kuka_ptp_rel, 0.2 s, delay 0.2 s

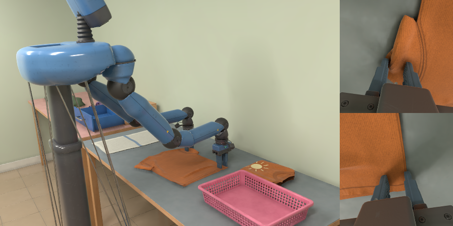R joints -3 33 62 0 -95 -91, 629 -189 15, 0 0 -100, 100 7 0, 30. L joints -9 37 56 0 -92 -77, 642 127 16, 1 0 -100, -100 -7 -1, 30. Torso joints 664. Base. Camera -479 -1469 759, 51 82 -25, 84 -54 -6

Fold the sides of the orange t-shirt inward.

R: PTP_REL {A1 0.00, A2 -0.06, A3 -0.20, A4 0.00, A5 0.25, A6 -0.01}
L: PTP_REL {A1 0.00, A2 0.06, A3 -0.24, A4 0.06, A5 -0.03, A6 0.00}
